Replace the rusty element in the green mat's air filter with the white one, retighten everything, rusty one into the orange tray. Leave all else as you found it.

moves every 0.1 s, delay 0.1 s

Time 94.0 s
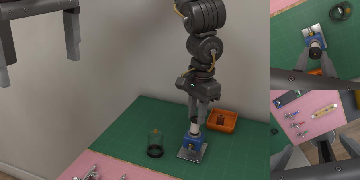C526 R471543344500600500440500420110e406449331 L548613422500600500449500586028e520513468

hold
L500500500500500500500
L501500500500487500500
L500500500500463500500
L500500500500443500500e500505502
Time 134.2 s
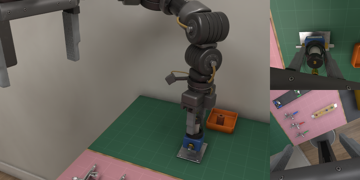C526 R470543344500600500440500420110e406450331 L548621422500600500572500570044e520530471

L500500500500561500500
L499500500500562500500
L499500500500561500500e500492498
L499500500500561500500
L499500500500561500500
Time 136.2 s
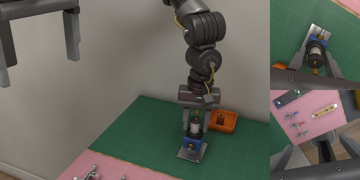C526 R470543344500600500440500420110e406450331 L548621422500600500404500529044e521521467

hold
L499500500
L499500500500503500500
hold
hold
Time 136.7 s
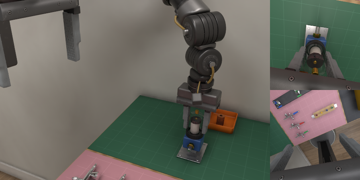C526 R471543344500600500440500420110e406450331 L548621422500600500413500550045e521520467

L499500500500503500535
hold
hold
hold
hold
hold
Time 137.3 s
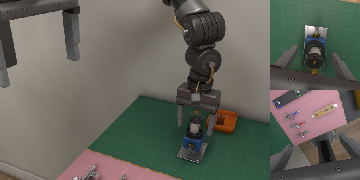C526 R470543344500600500440500420110e406450331 L547621422500600500414500552080e521520467

L500494499
L500485500
L500471500
L500459500
L498453500
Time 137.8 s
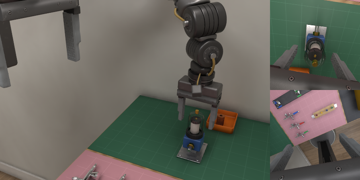C526 R471543344500600500440500420110e406450331 L548614422500600500415500552080e520517469

L497452500
L492455499
L485460498e493476508
L480466499e493478508
L480473499e494483507
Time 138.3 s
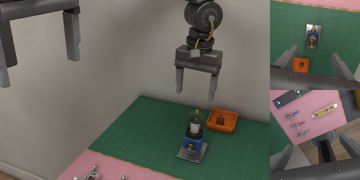C526 R471543344500600500440500420110e406450331 L544592422500600500415500552080e518506473

L486482499e496489505
L493492499
hold
hold
L500500500
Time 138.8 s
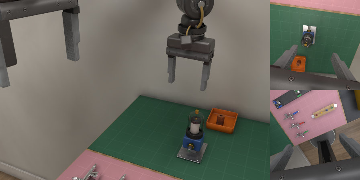C526 R470543344500600500440500420110e406450331 L539586421500600500414500552080e516501475

hold
hold
hold
hold
hold
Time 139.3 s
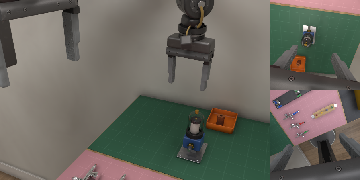C526 R470543344500600500440500420110e406450331 L539586421500600500414500552080e516501475

hold
hold
hold
hold
hold
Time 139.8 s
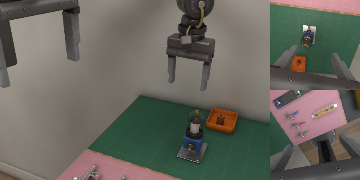C526 R470543344500600500440500420110e406450331 L539586421500600500414500552080e516501475

done
